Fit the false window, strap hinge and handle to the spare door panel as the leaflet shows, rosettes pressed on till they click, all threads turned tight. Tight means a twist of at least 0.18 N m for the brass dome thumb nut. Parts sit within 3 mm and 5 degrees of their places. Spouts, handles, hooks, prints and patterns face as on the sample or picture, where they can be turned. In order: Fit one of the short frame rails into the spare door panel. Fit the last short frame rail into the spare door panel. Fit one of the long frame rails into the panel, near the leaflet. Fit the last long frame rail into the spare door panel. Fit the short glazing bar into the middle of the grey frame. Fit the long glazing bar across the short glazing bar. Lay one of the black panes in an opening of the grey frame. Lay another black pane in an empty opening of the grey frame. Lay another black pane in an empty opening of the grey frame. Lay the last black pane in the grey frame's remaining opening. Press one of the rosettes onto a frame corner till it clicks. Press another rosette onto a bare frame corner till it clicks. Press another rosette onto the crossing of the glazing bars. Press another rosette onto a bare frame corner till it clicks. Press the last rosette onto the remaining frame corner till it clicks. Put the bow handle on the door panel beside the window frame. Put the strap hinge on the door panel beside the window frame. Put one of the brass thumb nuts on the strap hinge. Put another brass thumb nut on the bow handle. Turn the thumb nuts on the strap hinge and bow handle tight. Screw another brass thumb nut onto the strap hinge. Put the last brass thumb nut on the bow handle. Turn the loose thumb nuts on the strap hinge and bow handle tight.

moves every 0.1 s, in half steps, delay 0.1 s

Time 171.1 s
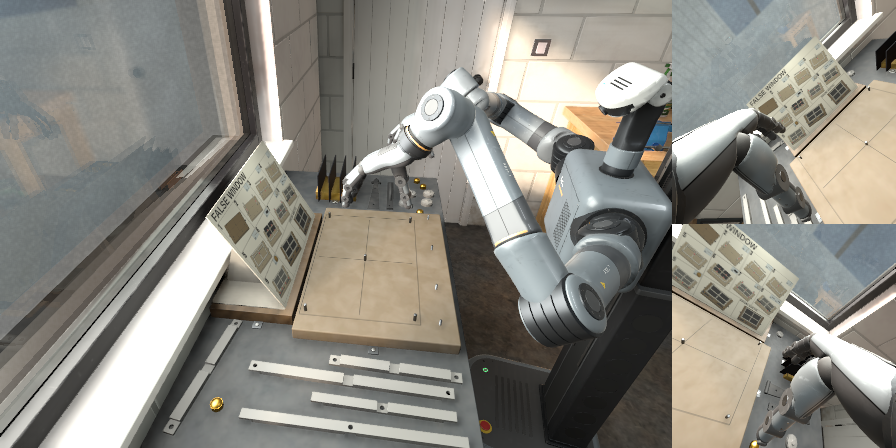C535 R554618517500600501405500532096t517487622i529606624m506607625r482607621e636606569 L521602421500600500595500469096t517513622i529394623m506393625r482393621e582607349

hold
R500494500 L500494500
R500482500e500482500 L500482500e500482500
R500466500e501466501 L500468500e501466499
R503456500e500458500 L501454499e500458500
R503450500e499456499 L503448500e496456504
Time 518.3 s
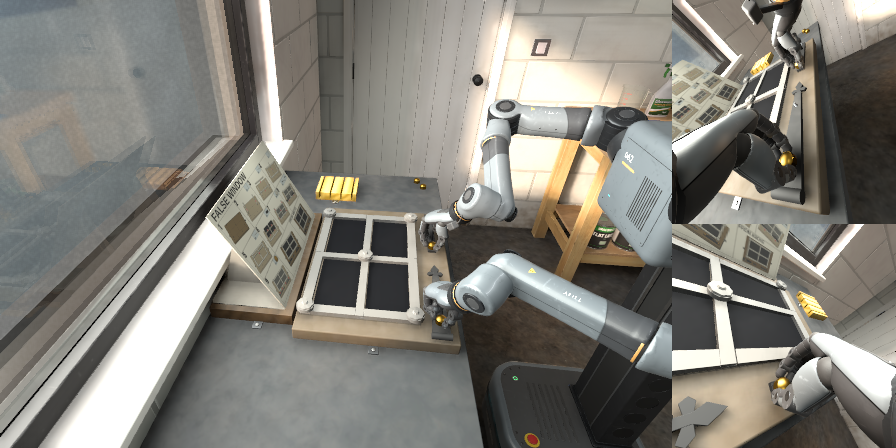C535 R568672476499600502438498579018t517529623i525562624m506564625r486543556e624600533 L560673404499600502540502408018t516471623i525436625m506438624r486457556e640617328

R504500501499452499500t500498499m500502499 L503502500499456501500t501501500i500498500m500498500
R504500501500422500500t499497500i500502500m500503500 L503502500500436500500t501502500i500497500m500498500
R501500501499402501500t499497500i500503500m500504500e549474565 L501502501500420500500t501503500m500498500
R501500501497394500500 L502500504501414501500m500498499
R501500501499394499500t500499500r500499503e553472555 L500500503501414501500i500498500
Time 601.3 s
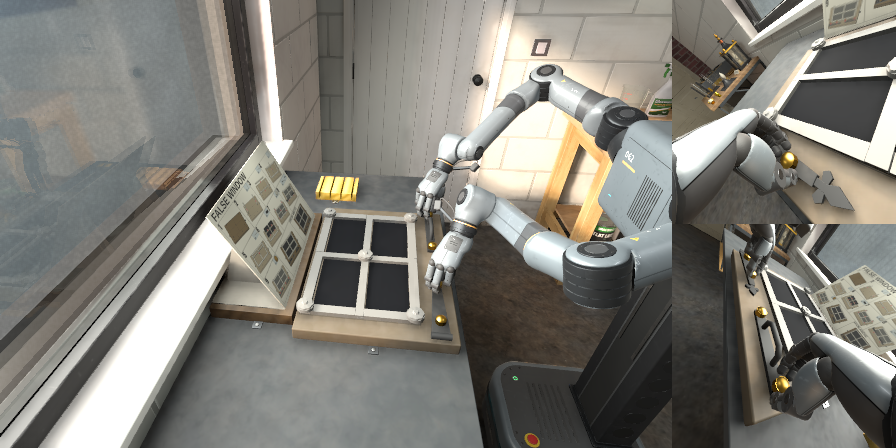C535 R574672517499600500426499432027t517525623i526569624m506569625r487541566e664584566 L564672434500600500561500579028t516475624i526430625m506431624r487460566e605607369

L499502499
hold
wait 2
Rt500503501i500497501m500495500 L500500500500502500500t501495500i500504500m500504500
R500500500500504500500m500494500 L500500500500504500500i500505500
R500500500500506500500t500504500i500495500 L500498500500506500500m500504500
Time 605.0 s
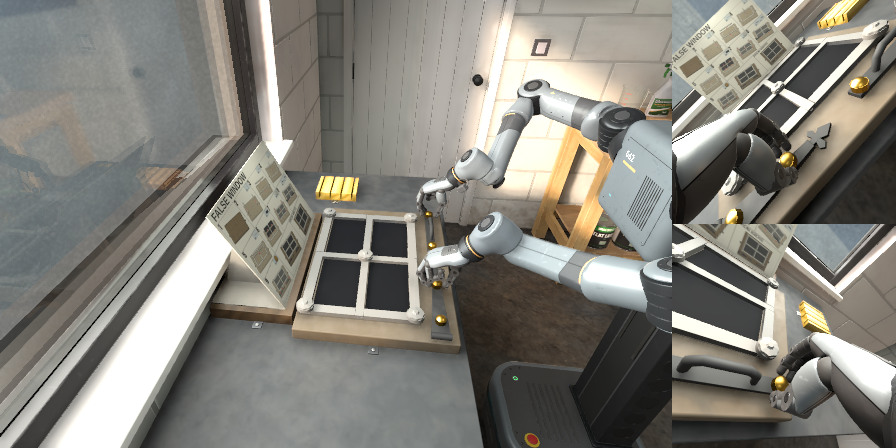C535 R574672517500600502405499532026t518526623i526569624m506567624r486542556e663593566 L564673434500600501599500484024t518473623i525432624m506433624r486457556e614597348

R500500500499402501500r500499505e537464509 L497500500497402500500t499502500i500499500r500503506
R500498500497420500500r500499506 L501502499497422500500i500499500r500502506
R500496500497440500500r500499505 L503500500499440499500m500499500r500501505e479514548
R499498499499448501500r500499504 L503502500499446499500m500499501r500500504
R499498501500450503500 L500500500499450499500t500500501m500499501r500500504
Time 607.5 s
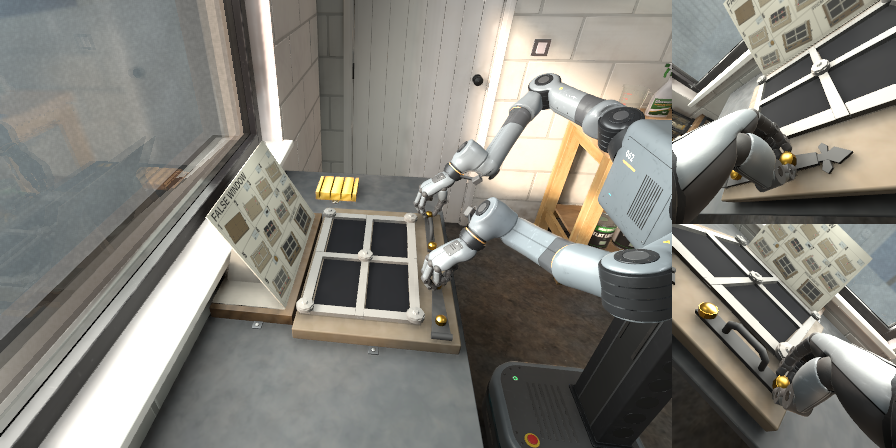C535 R574672517499600501401499512015t517532623i525564624m506565624r487540563e664594567 L564673434501600499600499505016t517469623i525436624m506438624r487460561e614597349

R499498501500604500500i499485495r500500497 L499498499500604500500t502478493i499510497
R497500503500596500500t504526490i499486496m500485494r500500497 L500500500500598500500t502479493m500508497r500499498e524458473
R499498504501590499500t503525490m500486494 L500500500500590500500t502480493r500499498
R502498504501570499500t503524491i499487496m500487495r500501498e449512467 L500498500501570499500t502481494i499510497m500507497
R502500504501544499500t502522492i499488496m500488495 L499498501501544499500i499510497r500499499
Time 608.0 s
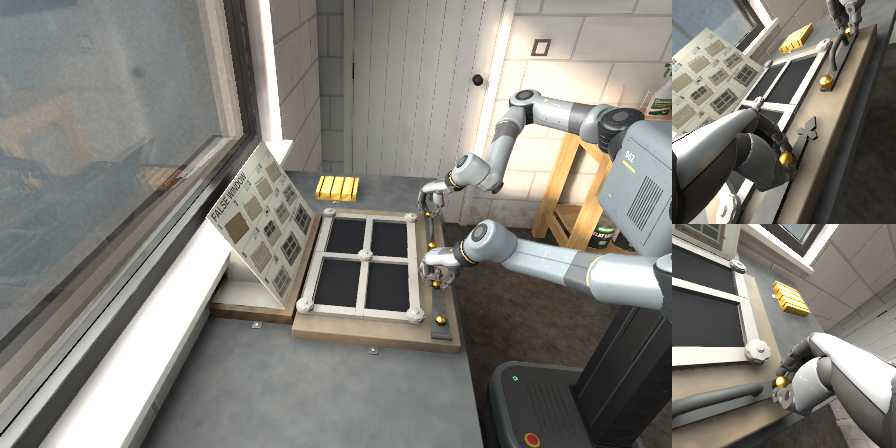C535 R574672517500600501449499586016t518532623i525564624m506564624r487540559e647602558 L564673434500600499565500424016t517469623i525435624m506438624r487459557e619586344

R503498503501522499500t502518494i499490497m500490496r500501498 L500498503500522500500
Ri499491497m500491496r500501499 Li499509497r500499499
Rt501518494r500501499
Rr500502499
Rt501514496i499493498m500493498r500501500 Lt501486496i499507498m500505498
R504500504500496500500t500505499i500498499m500498499r500499500 L501498501500498500500t500495499i500502500m500502500
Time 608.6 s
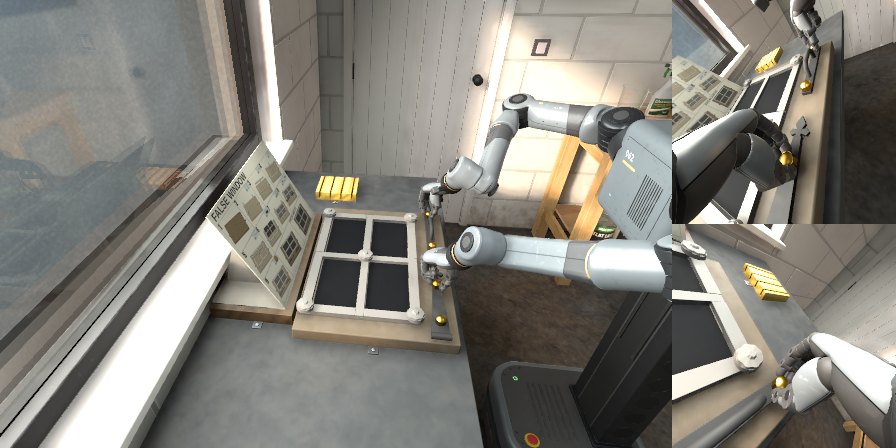C535 R574672517500600502462498592016t518531623i525564624m506564624r486543556e645603556 L564673434500600500554500416016t517470624i525435624m506438624r486457556e618583345

R504500504500492500500t500499500i500501500m500501500 L501498501500494500500t500501500i500499500m500499500
R503500503499480499500t500499500i500501500e510484509 L501498501500480500500t500501500i500499500m500499500
R501500501499462499500t500499500i500502500m500502500 L501500501500462500500t500501500i500498500m500498500
R503500500500434500500t500498500i500502500m500503500 L501500501500434500500t500501500i500497500m500498500
R503500500499410501500t499497500i500504500m500504500 L500500500500410500500t501503500i500497500m500496500
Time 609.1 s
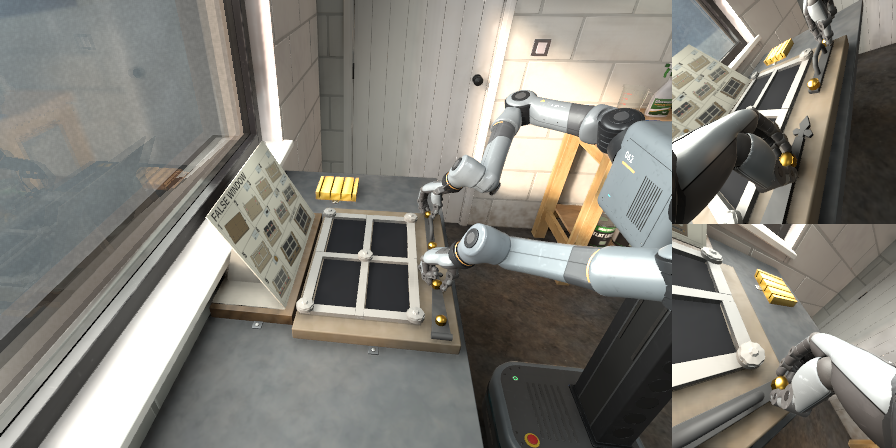C535 R574672517500600502443499582021t519528624i525566624m506566625r487541557e651600561 L564673434501600499571499429021t516472624i525433624m506436624r486457556e619590343

R504500501499396501500t499497499i500502500 L500500503500398503500i500499500e476540524
R504500501499392501500r500500501 L500500503500396503500t500503500i500501500r500501501
R503500500499392501500t499499500r500499505 L499500501500394500500i500501500r500501505
R503502500499396501500e542462510 L499502499500396500500i500499500m500499500e455530575
R500500500499412501500i500501500r500499506 L500500500497414500500i500499500r500501505
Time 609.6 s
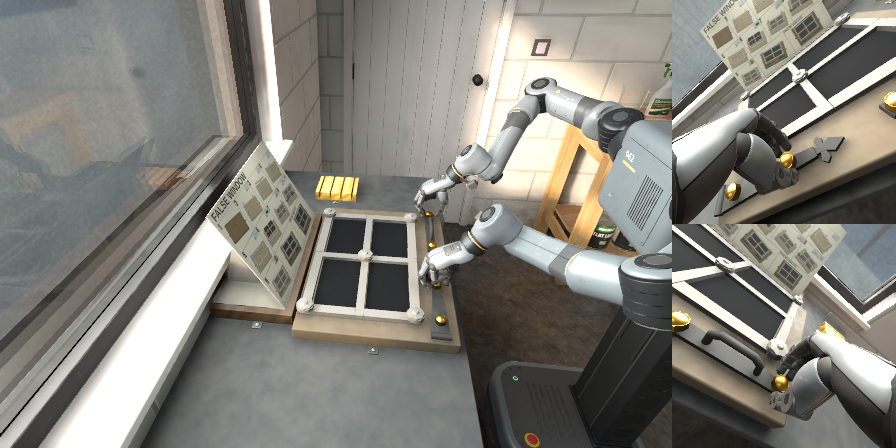C535 R575672517499600501400499500027t517525623i525568624m506569625r487541559e668591568 L564673434500600501598499518027t517476624i525432624m506432624r487459559e610600355

R499496501499432501500r500500505 L500500500497436500500r500501505
R500498500499442501500r500500504 L501502499499444499500r500501505e483516543
R500498500499448501500r500500503 L501500499499448499500
R500498500500454500500 L500498500499454499500r500500502
R500498500500464500500 L500502500500464500500
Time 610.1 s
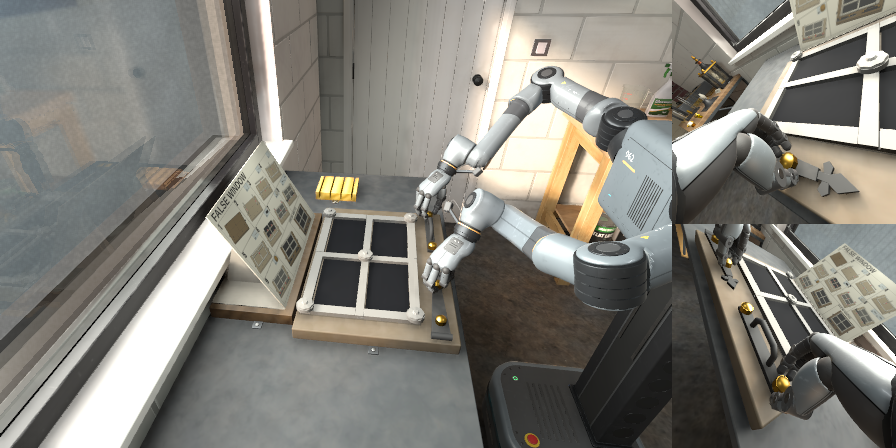C535 R574672517498600500418499443028t517525623i526569624m506569625r487540566e666584566 L564673434500600500571500571028t517476624i526431624m506431624r487460566e605605367

R501498499500478500500e487492494 L500500500500480500500
hold
hold
L501500501500500500500
hold
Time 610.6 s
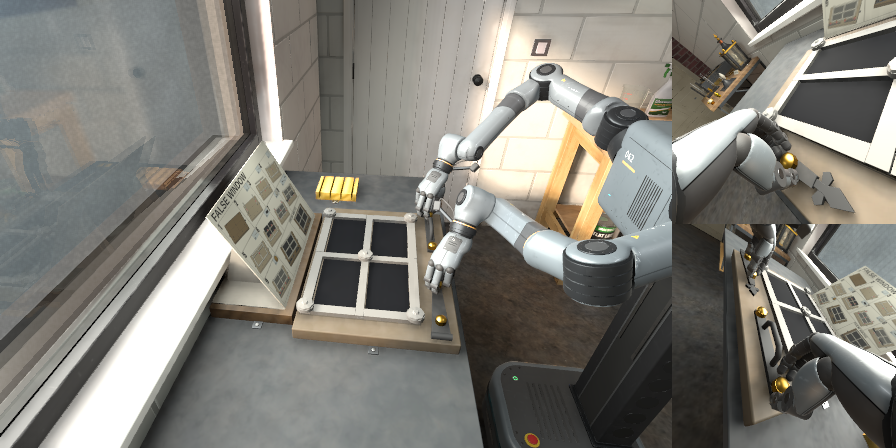C535 R574672517499600500427499432028t517525623i526569624m506569625r487540567e664583565 L564673434500600500561500579028t517476624i526431624m506431624r487460566e605606369

L500500500
hold
Rt500505500i500496500m500495500 Lt500493499i500504500m500505500
R500500500500502500500 L500500500500502500500
R500500500500506500500i500496500m500495500 L500500500500506500500t500494500i500504500m500505500
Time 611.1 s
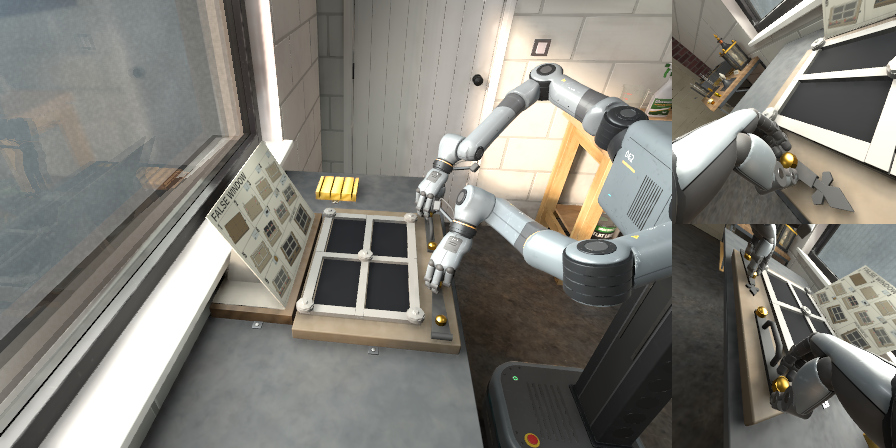C535 R574672517499600500426499433022t517528623i525567624m506566625r487540567e664583565 L564673434500600500561500579022t517473624i525434624m506435625r487460566e605606369

R500500500500508500500t500501500i500496500m500499500 L499500499500508500500t500501500i500504500m500504500
R500500500500514500500t500504499i500499500m500497499 L499500499500514500500t501489497i500504499m500505498r500500499e502488489
R500500500500524500500t501517495i499493498m500491496r500500498 L501500499500524500500t503476492i499510497m500510496r500500497
R500500500500536500500t503527490i499488496m500486494r500500497 L500500500500536500500t504468487i499513495m500512494
R501500499500548500500t503521493i499491497m500488495e518534510 L500500500500548500500t503470488r500500497
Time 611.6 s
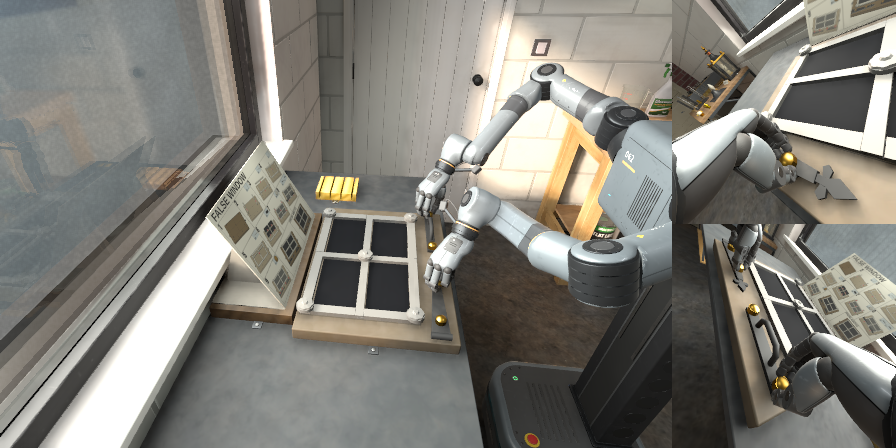C535 R574672517499600500414499448016t517531623i525564624m506565624r487540565e666583566 L564673434501600500576500565017t517470623i525436624m506438624r487460564e606604365

R500500497500556500500t503521493i499490497m500487495r500500497 L499498499499556501500t503470488i499514495m500513494r500500497
R499500499500560500500t503523491i499489496m500486494r500500497 L499498499500560500500t503472489m500512495
R499500499500576500500t503525490i499488496m500485494 L497498500501576501500r500500497
R500500500500596500500t503527489i499487495m500484493r500500497 L497500500501594501500t502474491i499513496m500511496r500500497e536466433
R499500501500604500500i499487496 L500500500500604500500t502476491i499512496m500509496
